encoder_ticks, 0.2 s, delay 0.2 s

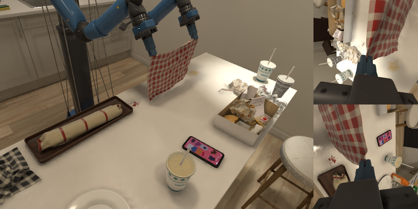R joints -21 32 101 -13 -100 -74, 658 -40 1192, 57 0 -82, 82 -1 57, 2. L joints 7 28 108 5 -101 -95, 657 272 1193, 58 -1 -81, -81 0 -58, 3. Torso joints 809. Base. Camera 1194 -635 1560, -49 61 -63, 73 68 9
1804,2415,3193,1905,915,1209,2,2133,2368,3278,2104,900,963,3,809,0,0,2048

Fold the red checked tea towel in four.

1806,2419,3180,1909,916,1210,4,2132,2369,3267,2104,911,963,4,809,0,0,2048
